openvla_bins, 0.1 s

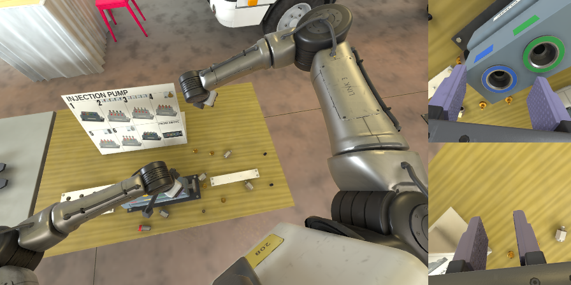R -26 -177 632, 21 -8 98, 91 39 -16, 33. L -160 164 592, 0 38 93, -81 -55 22, 71. Base. Camera 786, 0 -38 -93

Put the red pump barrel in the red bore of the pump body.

128 128 128 128 128 128 88 118 134 118 128 133 139 192 128 128 128
